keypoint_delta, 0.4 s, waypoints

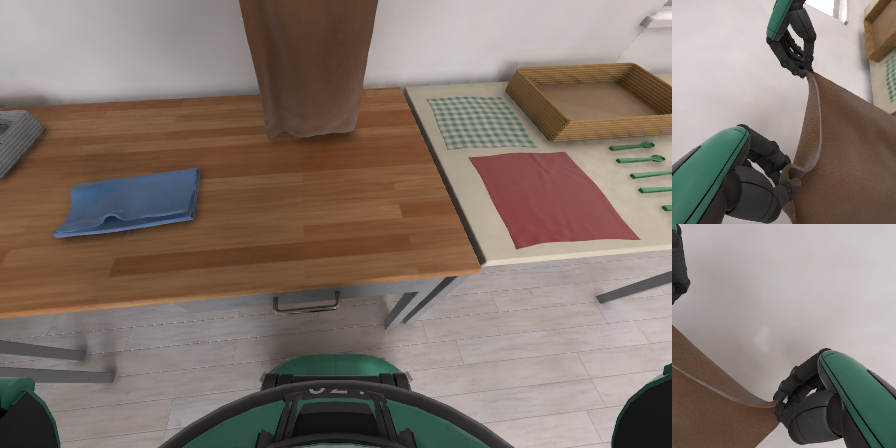R 80 23 598, -19 80 57, -25 -60 76, 0, tips 14 48 121, 20 60 126, 4 51 122, -13 52 122, -27 54 109. L -126 28 572, -1 80 61, -77 38 -51, 0, tips 17 -44 122, 22 -60 125, 4 -58 125, -13 -54 122, -27 -55 110. Base. Head 0 49. Camera 1267, 0 84 55, 100 0 0

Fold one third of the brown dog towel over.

R521519480503505490502506491t504522487i500479492m500499499r500500500l500500500 L521518481506505492499509488t502474487i498518493m500508496r500499500l500499500 B500500500 E499499
